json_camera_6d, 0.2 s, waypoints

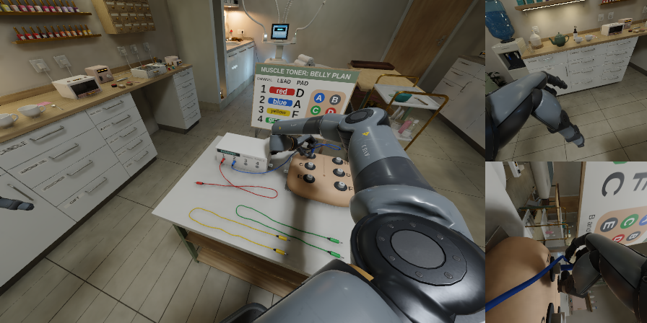R 346 -49 793, 79 57 24, 47 -81 37, 9, tips 17 29 107, 26 65 108, 6 44 75, -13 41 67. L -565 94 385, 6 33 94, 97 19 -13, 71, tips 17 13 122, 29 -105 124, 6 -44 75, -13 -40 67. Base. Head -27 42. Camera 593, 0 -74 -67
{"right": {"position": [0.346, -0.049, 0.793], "rotation": [-0.401, 0.177, 0.899, 0.465, -0.806, 0.366], "gripper": 0.009, "thumb": [0.017, 0.029, 0.107], "index": [0.026, 0.065, 0.108], "middle": [0.006, 0.044, 0.075], "ring": [-0.013, 0.041, 0.067]}, "left": {"position": [-0.565, 0.094, 0.385], "rotation": [0.223, -0.923, 0.313, 0.973, 0.192, -0.127], "gripper": 0.071, "thumb": [0.017, 0.013, 0.122], "index": [0.029, -0.105, 0.124], "middle": [0.006, -0.044, 0.075], "ring": [-0.013, -0.040, 0.067]}, "base": [0.000, 0.000, 0.000], "head": [-0.472, 0.733]}

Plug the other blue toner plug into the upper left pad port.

{"right": {"position": [0.336, -0.057, 0.790], "rotation": [-0.437, 0.158, 0.885, 0.473, -0.796, 0.376], "gripper": 0.009, "thumb": [0.018, 0.028, 0.108], "index": [0.025, 0.065, 0.109], "middle": [0.006, 0.044, 0.075], "ring": [-0.013, 0.040, 0.067]}, "left": {"position": [-0.565, 0.094, 0.385], "rotation": [0.222, -0.923, 0.313, 0.973, 0.192, -0.126], "gripper": 0.071, "thumb": [0.017, 0.013, 0.122], "index": [0.029, -0.105, 0.123], "middle": [0.006, -0.044, 0.075], "ring": [-0.013, -0.040, 0.067]}, "base": [0.000, 0.000, 0.000], "head": [-0.470, 0.734]}
